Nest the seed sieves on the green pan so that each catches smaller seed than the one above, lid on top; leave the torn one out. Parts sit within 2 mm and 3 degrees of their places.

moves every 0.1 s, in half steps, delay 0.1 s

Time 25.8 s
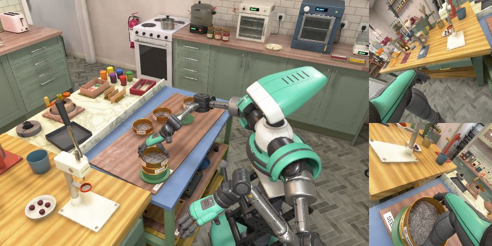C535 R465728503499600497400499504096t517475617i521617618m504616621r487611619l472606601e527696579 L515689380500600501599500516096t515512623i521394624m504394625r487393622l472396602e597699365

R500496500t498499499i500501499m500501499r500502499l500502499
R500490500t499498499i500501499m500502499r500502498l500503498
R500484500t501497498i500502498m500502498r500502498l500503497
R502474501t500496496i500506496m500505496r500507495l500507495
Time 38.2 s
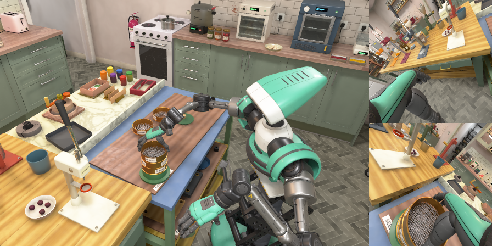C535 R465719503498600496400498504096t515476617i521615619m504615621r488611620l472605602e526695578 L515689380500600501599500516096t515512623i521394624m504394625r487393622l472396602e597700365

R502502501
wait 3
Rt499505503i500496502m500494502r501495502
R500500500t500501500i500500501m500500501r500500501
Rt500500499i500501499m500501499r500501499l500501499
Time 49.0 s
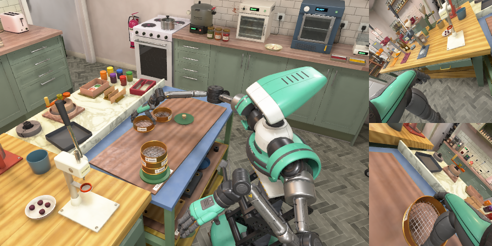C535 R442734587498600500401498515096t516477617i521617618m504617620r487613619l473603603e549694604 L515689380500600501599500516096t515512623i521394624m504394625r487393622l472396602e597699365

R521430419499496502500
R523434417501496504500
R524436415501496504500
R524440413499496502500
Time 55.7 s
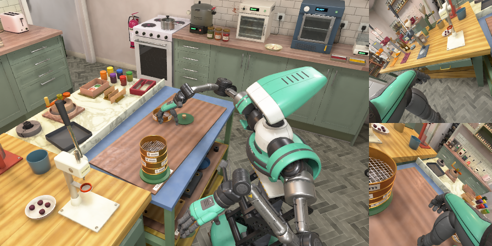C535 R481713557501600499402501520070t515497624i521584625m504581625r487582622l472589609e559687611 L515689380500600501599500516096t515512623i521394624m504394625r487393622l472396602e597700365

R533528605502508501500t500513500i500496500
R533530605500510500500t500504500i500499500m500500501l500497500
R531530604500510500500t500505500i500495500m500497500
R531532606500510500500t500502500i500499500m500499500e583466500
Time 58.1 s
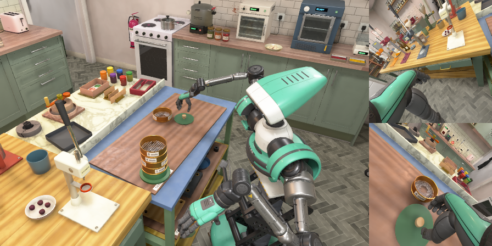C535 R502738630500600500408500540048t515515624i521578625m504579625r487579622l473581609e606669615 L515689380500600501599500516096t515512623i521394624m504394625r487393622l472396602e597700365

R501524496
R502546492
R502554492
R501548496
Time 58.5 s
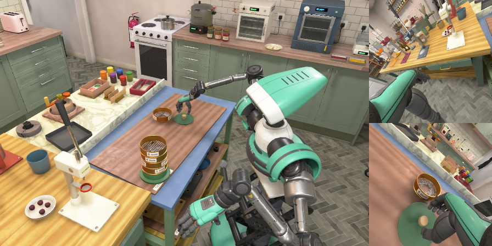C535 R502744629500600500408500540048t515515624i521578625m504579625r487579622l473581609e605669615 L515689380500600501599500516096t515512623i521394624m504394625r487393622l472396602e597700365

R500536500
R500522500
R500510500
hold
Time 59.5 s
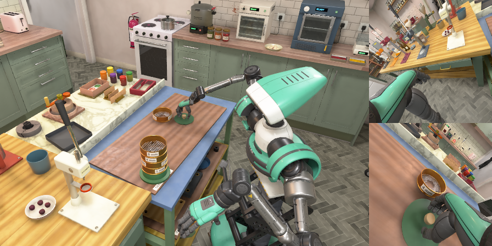C535 R502751628500600500408500540041t515518624i521574625m504575625r487575622l473577609e603670616 L515689380500600501599500516096t515512623i521394624m504394625r487393622l472396602e597700365

Rt500504500i500495500m500495500r500495500l500495500
Ri500495500m500495500r500495500l500495500
Rt500504500i500495500m500495500r500495500l500495500
Rt500504500i500495500m500495500r500495500l500495500
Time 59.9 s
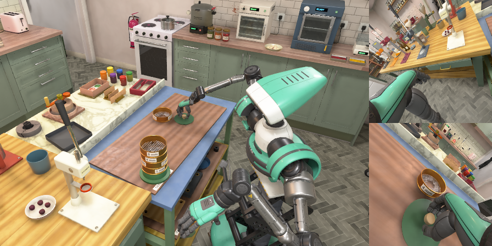C535 R502751628500600500408500540031t515523624i521568625m504569625r487569622l473571609e603670616 L515689380500600501599500516096t515512623i521394624m504394625r487393622l472396602e597700365

Rt500504500i500495500m500495500r500494500l500495500
Rt500504500i500495500m500495500r500494500l500495500
Rt499500500i500497500m500495500r500494500l500495500
Rt500504499m500499499r500495500l500495500
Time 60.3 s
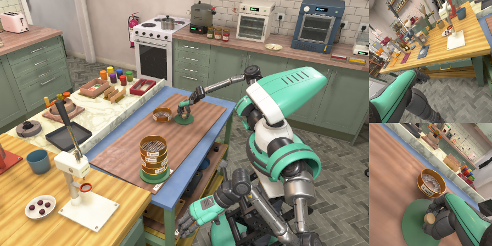C535 R502751628500600500408500540023t515525625i521563626m504563626r487562622l472565609e603670616 L515689380500600501599500516096t515512623i521394624m504394625r487393622l472396602e597700365

Rt501513497i499495498m500498499
Rt502521494i499491497m500497498
Rt502522493i499489496m500495498
R501496502i500487496m501493498r500499500l500499500
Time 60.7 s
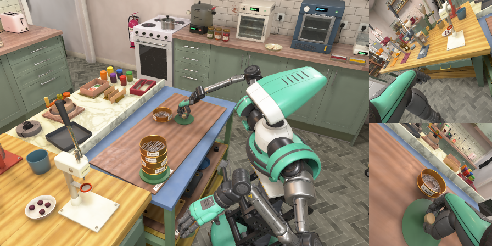C535 R502751628500600500408500540020t516528624i521563625m504564625r487558622l472560609e603670616 L515689380500600501599500516096t515512623i521394624m504394625r487393622l472396602e597700365

R502494507t501520494m501492497
R504490514i499487496l500499500
R507486521e511502499
R509474534
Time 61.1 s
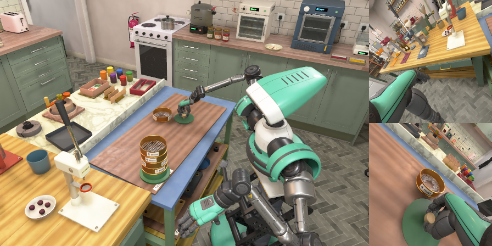C535 R503750630500600500408500540020t516528624i521563626m504564625r487557622l472559609e604670615 L515689380500600501599500516096t515512623i521394624m504394625r487393622l472396602e597700365

R512464539501498502500
R507448519501496502500
R497436487501494502500
R485438448499492502500
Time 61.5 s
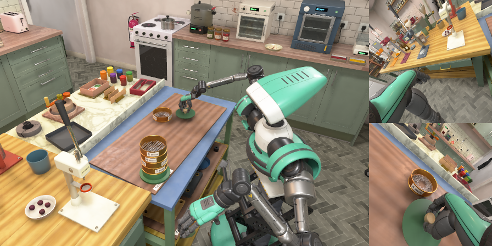C535 R505743636499600501408499539020t516528624i521563626m504564625r487557622l472559609e607669615 L515689380500600501599500516096t515512623i521394624m504394625r487393622l472396602e597699365

R475446418499492502500e502498499
R471454405499492502500e493502502
R471456403501492502500e486504504
R471456403501492502500e479506507
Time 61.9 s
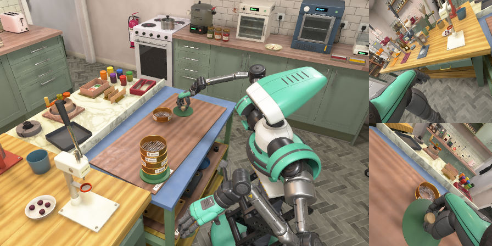C535 R500730619497600501406497533020t516528624i521563626m504564625r487557622l472559609e607668614 L515689380500600501599500516096t515512623i521394624m504394625r487393622l472396602e597699365

R471456403499492502500
R471456403499492502500
R471458403499492502500
R471458403499492502500
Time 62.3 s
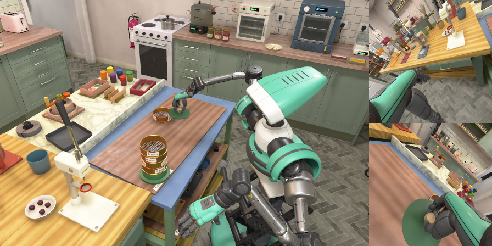C535 R494721599495600501404495528020t516528624i521563626m504564625r487557622l472559609e600670616 L515689380500600501599500516096t515512623i521394624m504394625r487393622l472396602e597699365

R469458402499492502500
R469458402501492502500
R472458401501492502500
R472458401499492502500
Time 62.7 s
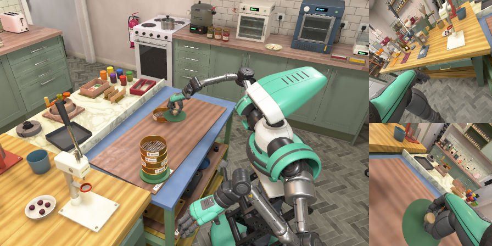C535 R487713578494600502403494522020t516528624i521563626m504564625r487557622l472559609e584676617 L515689380500600501599500516096t515512623i521394624m504394625r487393622l472396602e597699365

R471458403499492502500
R469460402501492504500
R470460400501492504500e385546459
R472460401501492502500
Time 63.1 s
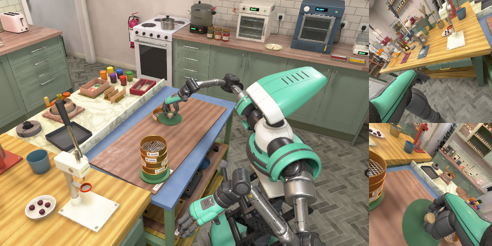C535 R481704558491600501402491517020t516528624i521563626m504564625r487557622l472559609e561687612 L515689380500600500599500516096t515512623i521394624m504394625r487393622l472396602e597700365

R472460401501492502500
R472462399499490502500
R470464398499490502500
R470466398501492502500
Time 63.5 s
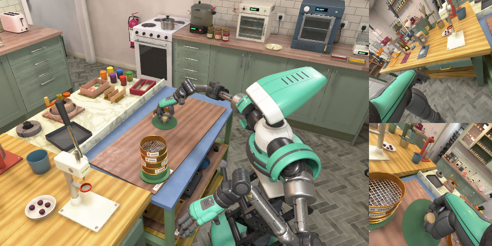C535 R476697540490600501401490512020t516528624i521563626m504564625r487557622l472559609e545690601 L515689380500600500599500516096t515512623i521394624m504394625r487393622l472396602e597700365

R472468401501492504500
R475474412501494504500
R481484428499494502500
R487494451499496502500
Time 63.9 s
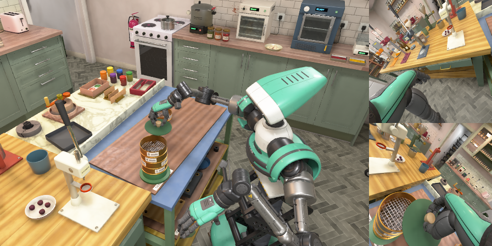C535 R469690517488599501401488506020t516528624i521563626m504564625r487557622l472559609e528688582 L515689380500600501599500516096t515512623i521394624m504394625r487393622l472396602e597700365

R492500469
R496502486
hold
Rt500519494
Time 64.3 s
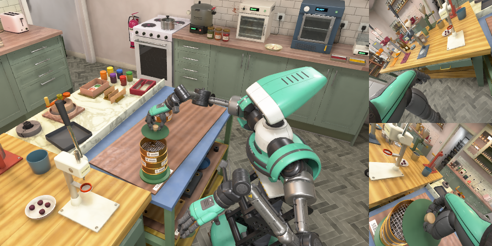C535 R468690512488599501401488505020t516528624i521563626m504564625r487557622l472559609e526688579 L515689380500600501599500516096t515512623i521394624m504394625r487393622l472396602e597700365

hold
hold
hold
R494508476499498502500
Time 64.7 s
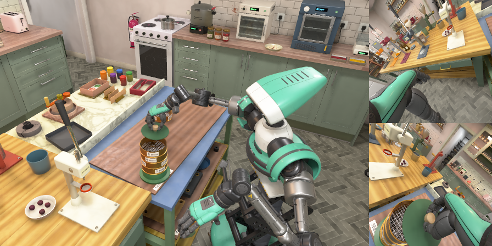C535 R468690512488599501401488505020t515528624i521563626m504564625r487557622l472559609e526688579 L515689380500600501599500516096t515512623i521394624m504394625r487393622l472396602e597700365

R488518455
R488528455499498502500
R492532471
R497530487498500501500
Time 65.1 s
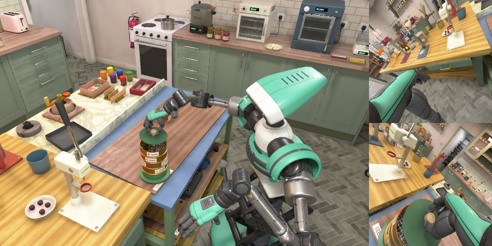C535 R466695504487599500401487504020t515528624i521563626m504564625r487557622l472559609e524689574 L515689379500600501599500516096t515512623i521394624m504394625r487393622l472396602e597700365

R501524498
R503516503
R504512501501500496500
R502508499500500492500
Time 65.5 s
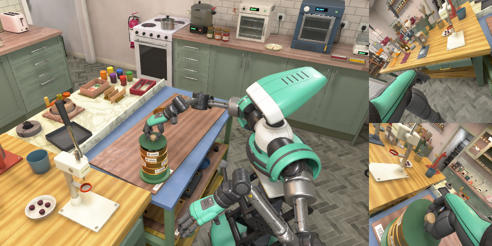C535 R466700504487599499401487504020t515528624i521563626m504564625r487557622l472559609e524691575 L515689380500600501599500516096t515512623i521394624m504394625r487393622l472396602e597700365

R499506498499500489500
R496506499499500489500
R496506501499500489500
R498506501500500492500
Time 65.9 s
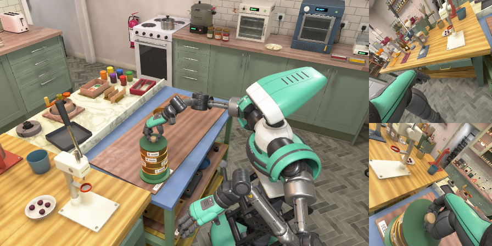C535 R465702503494600499400494504020t515528624i521563626m504564625r487557622l472559609e524691573 L515689380500600501599500516096t515512623i521394624m504394625r487393622l472396602e597700365

R498506501500500494500
hold
R500502500
hold
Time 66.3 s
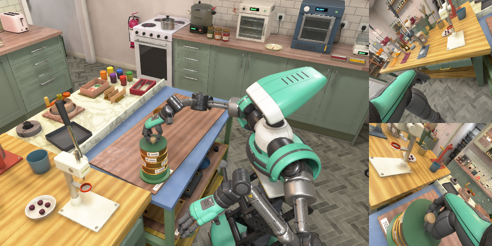C535 R465702503498600499400498504020t515528624i521563626m504564625r487557622l472559609e523691573 L515689380500600501599500516096t515512623i521394624m504394625r487393622l472396602e597700365

hold
Rt501510498i500493498m500496498
R500500500t499500500i500499500m500499500
R500498500t500499500i500501500m500501500r500501500l500501500
R500496500t500499500i500502500m500502500r500502500l500502500
R500492500t500499500i500502500m500503500r500503500l500503500
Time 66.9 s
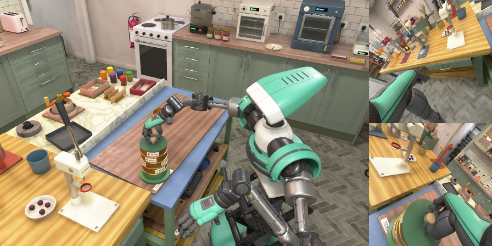C535 R465702503498600499400498504023t515526624i521564626m504564626r487557622l472559609e523691573 L515689380500600501599500516096t515512623i521394624m504394625r487393622l472396602e597700365

R502484501t500498500i500503500m500503500r500504500l500504500
R502474501t500493500i500509500m500508500r500512500l500510500
R501466502t500488500i500513500m500512500r500518500l500519500
R506454510t500484500i500516500m500516500r500521500l499521500
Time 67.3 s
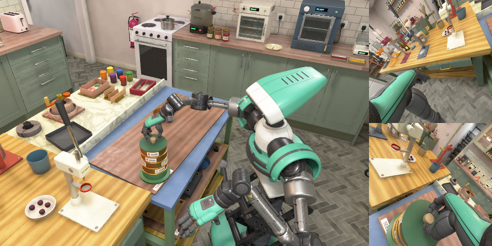C535 R465699503498600499400498504035t515522624i521571626m504572626r487567622l472568609e523689572 L515689380500600501599500516096t515512623i521394624m504394625r487393622l472396602e597700365

R512446524t500484500i500516500m500516500r501515500l500519499
R524448546t500490500r500512500l501511499e516468538
R537460568e532464563
R546472581e546470579
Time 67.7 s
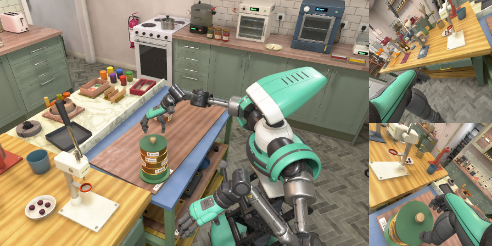C535 R468690508498600499400498504068t515505624i521588626m504588626r488586622l472591609e524685575 L515689379500600501599500516096t515512623i521394624m504394625r487393622l472396602e597700365

R548482582
R539494569
R526498549
R512500524
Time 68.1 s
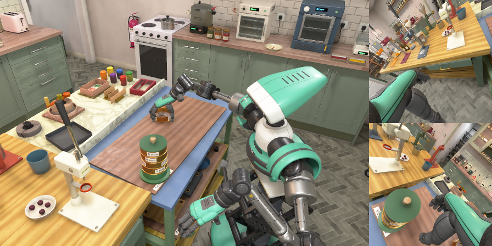C535 R477686524497600499400497504071t515504624i521589626m504590626r487589622l473591608e534681590 L515689380500600501599500516096t515512623i521394624m504394625r487393622l472396602e597699365

R504498507
hold
hold
hold
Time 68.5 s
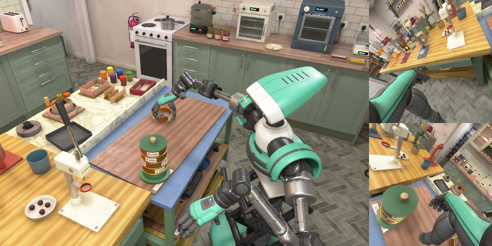C535 R478686527498600499400498504071t515504624i521589626m504590626r487589622l473591608e536682593 L515689380500600501599500516096t515512623i521394624m504394625r487393622l472396602e597699365

hold
hold
hold
hold
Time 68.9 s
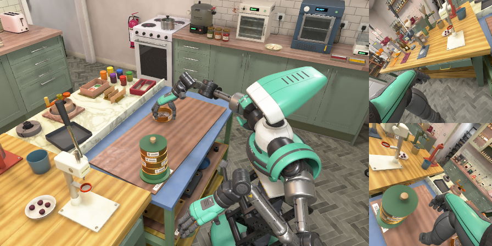C535 R478686527498600499400498504071t515504624i521589626m504590626r487589622l473591608e536682593 L515689380500600501599500516096t515512623i521394624m504394625r487393622l472396602e597699365

hold
hold
hold
hold
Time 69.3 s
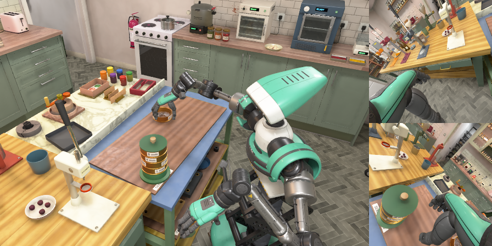C535 R478686527498600499400498504071t515504624i521589626m504590626r487589622l473591608e536682593 L515689380500600501599500516096t515512623i521394624m504394625r487393622l472396602e597699365

done
